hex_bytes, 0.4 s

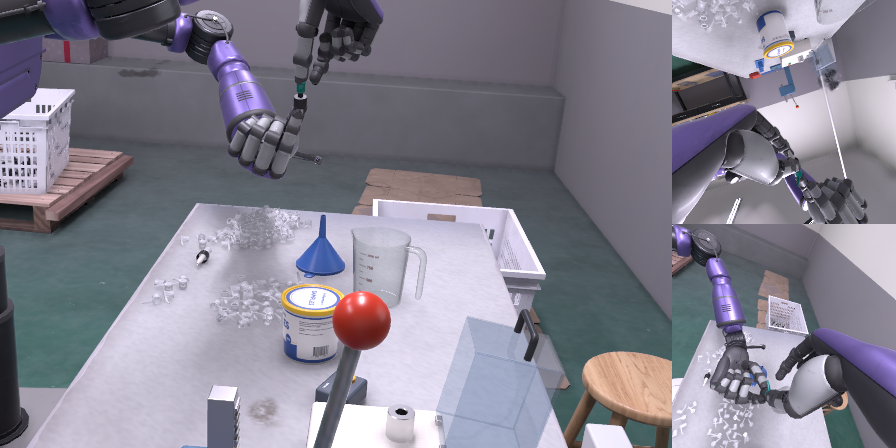R -29 252 1599, -21 98 -4, 48 14 87, 5, tips 37 54 218, 37 109 220, 10 60 133, -16 57 117, -35 59 110. L -70 338 1614, 29 -83 -48, 19 -45 87, 0, tips 38 -71 218, 37 -104 223, 10 -60 133, -16 -58 117, -34 -59 110. Camera 1457, 2 34 94, 100 -6 0

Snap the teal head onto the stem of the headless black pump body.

7FB85E8E2800800800FAC7E48038008008008008008008008008008008008008008038047FD80A8067FEFF87CE897831800800800800800800800800800800800800
